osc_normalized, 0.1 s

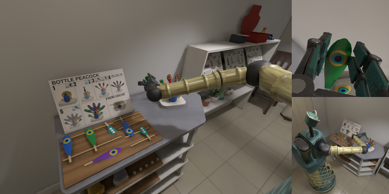R 942 -260 979, 93 -35 -9, -12 -54 83, 43. Base. Camera 204 158 1376, 74 -40 -54, -45 -89 4

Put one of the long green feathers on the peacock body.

[0.023, -0.016, 0.009, 0.000, 0.000, 0.000, 0.40, 0.000, 0.000, 0.000]
